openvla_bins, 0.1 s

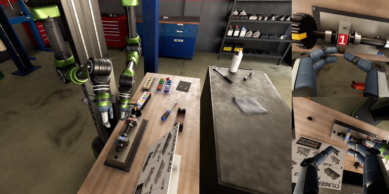R -167 103 667, 3 78 62, -13 -61 78, 35, tips 0 -27 146, 12 25 147, -12 25 147. L -121 127 937, 3 78 62, -24 61 -76, 14, tips 0 16 129, 12 -15 131, -12 -15 131. Base. Camera 1599, -2 -79 -62

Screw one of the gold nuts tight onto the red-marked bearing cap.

128 128 128 128 128 128 70 128 128 128 128 128 128 128 128 128 128 128 128 128 128 128 28 128 128 128 128 128 128 128 128 128 128 128 128
